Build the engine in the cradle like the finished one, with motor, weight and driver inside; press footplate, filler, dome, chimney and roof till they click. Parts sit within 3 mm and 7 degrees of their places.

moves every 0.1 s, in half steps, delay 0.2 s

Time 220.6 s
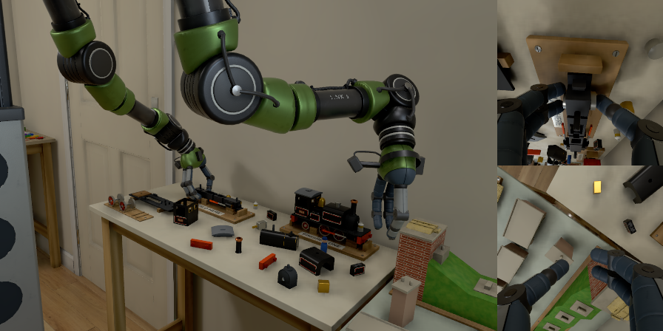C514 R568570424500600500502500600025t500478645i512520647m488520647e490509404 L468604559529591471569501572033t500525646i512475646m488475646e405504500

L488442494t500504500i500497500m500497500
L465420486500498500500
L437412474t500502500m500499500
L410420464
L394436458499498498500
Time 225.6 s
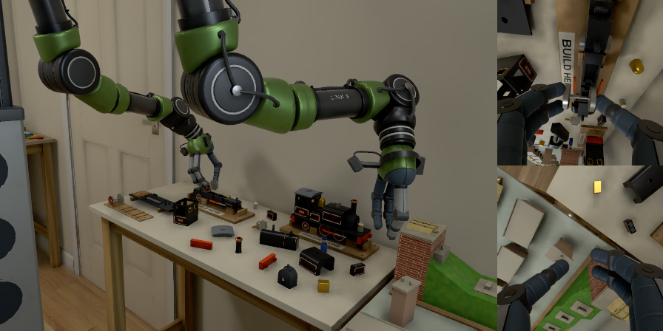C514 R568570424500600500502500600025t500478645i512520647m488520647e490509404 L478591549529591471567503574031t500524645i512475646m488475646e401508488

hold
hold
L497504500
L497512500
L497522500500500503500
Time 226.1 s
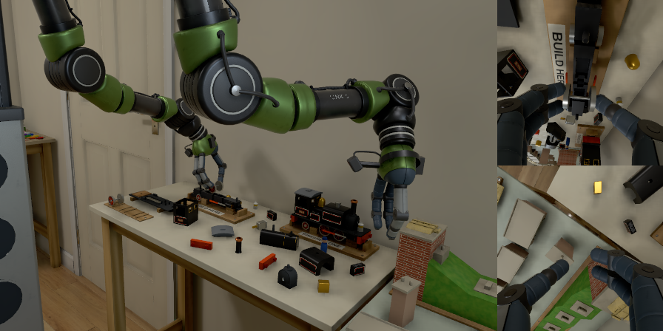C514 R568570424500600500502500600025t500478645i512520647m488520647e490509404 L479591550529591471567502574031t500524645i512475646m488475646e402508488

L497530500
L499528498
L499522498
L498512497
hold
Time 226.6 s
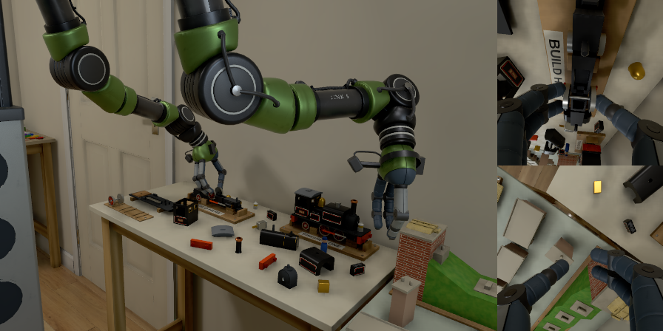C514 R568570424500600500502500600025t500478645i512520647m488520647e490509404 L479597550528591471567503574031t500524645i512475646m488475646e404507491

L497500500
hold
hold
L500508500
L499516498t500494498i500506498m500507498
L499514498t500498500i500502500m500502500
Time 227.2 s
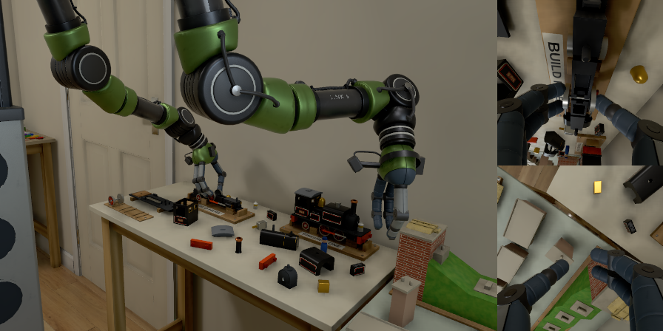C514 R568570424500600500502500600025t500478645i512520647m488520647e490509404 L478598550528591471567503574031t500524645i512475646m488475646e404507491

Lt500501500i500499500m500499500
Lt500502500i500498500m500497500
L496494498t500503500i500496500m500496500
L487478499t500503500
L472462498504500502500t500503500
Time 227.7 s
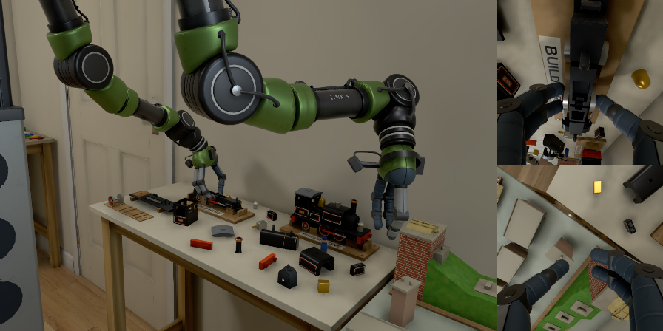C514 R568570424500600500502500600025t500478645i512520647m488520647e490509404 L479600550528591471567503574035t500526645i512474646m488473646e405506493

L439456497507500507500t500503500
L407462494511500512500i500499500m500499500
L385472494512498513500t500502500
L379482493515500514500
L378488495515500514500
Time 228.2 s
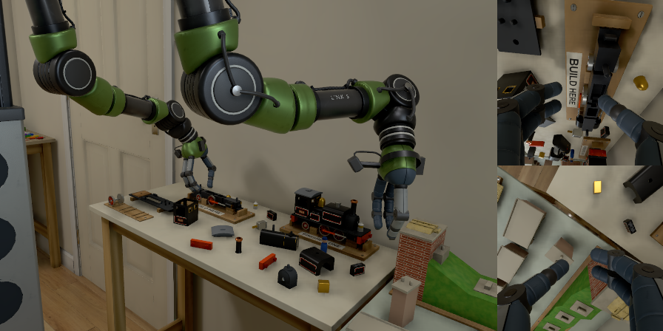C514 R568570424500600500502500600025t500478645i512520647m488520647e490509404 L464592549523594476566503575042t500530645i512471646m488471646e395510481

L378492495513500515500
L376496496512500513500
L375498494512500513500
L375502494515500514500
L375506494513500515500
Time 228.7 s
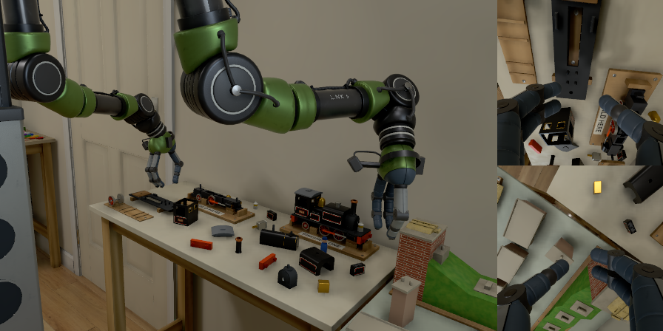C514 R568570424500600500502500600025t500478645i512520647m488520647e490509404 L440591549514598486566501575043t500531645i512471646m488470646e387512469

L377510493513500515500
L380514495513500515500
L390518495512500513500
L409520497511498512500
L440514496
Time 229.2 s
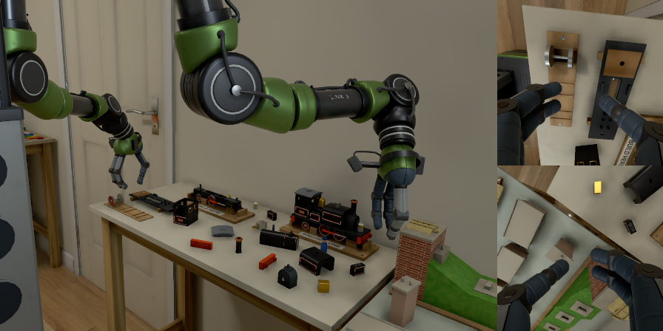C514 R568570424500600500502500600025t500478645i512520647m488520647e490509404 L413593548504600496566500575043t500531645i512471646m488470646e384511457

hold
L492502499
hold
L499500498
L499502498
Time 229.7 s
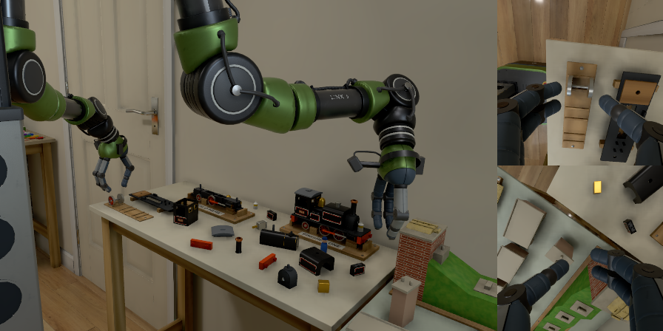C514 R568570424500600500502500600025t500478645i512520647m488520647e490509404 L403595548500600500565500576043t500531645i512471646m488470646e385511453

L499518498500502500500
L499536498
L500542500503502500500
L500538500t500497500i500504500m500504500
L499524498t500496500
L499514498500500500500i500504500m500505500
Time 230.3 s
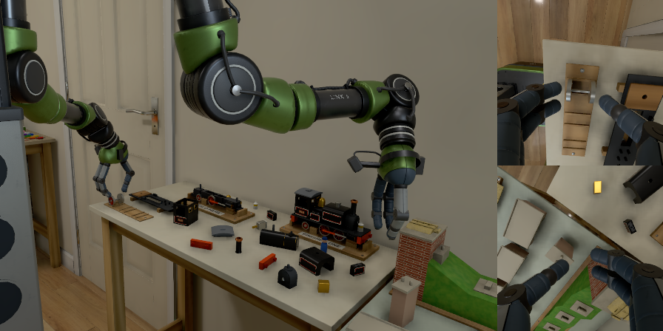C514 R568570424500600500502500600025t500478645i512520647m488520647e490509404 L403601548500600500566500575043t500531645i512471646m488471646e385511456

Lt500496500i500504500m500504500
L499498498t500496500i500504500m500504500
L499486498t500501500i500499500m500500501
L499470498t500497499i500502499m500503499
L497446500t500493498i500505499m500506498
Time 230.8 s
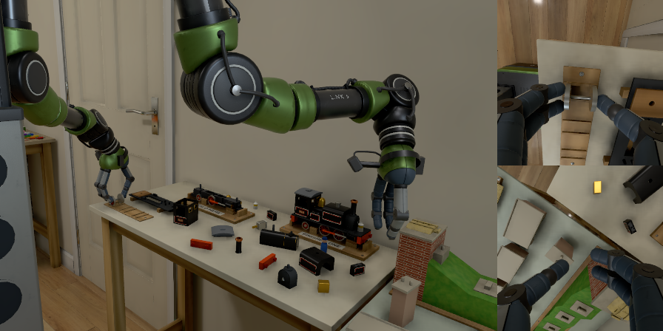C514 R568570424500600500502500600025t500478645i512520647m488520647e490509404 L403603548500600500566500575034t500526645i512475646m488475647e385511456

L497430500t500490497i500508498m500508497
L497444500m500507498
L499470498t500490497i500508498m500508498
hold
Lt500491498
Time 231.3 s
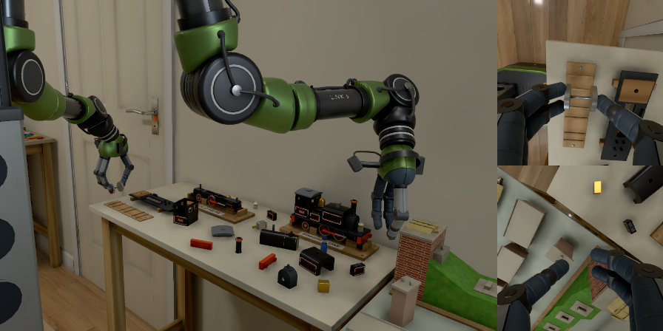C514 R568570424500600500502500600025t500478645i512520647m488520647e490509404 L403593548500600501566500575032t500525644i512476646m488477646e384511452

hold
L500498500500504500500
L509494499498528504500
L518490497497554510500
L528488497497572512500
